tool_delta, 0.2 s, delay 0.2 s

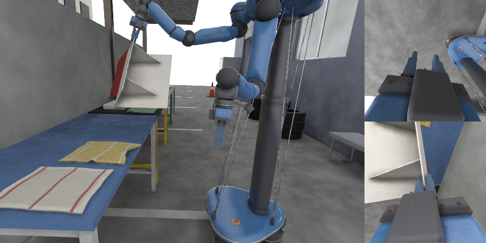R -298 -160 1251, -35 94 0, -89 -33 -32, 7. L 138 246 651, -7 99 -7, 21 9 97, 40. Base. Camera 1232, 1 26 97, 100 -3 0

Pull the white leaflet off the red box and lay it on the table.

R499500497501499485493 L500500500 B500500500
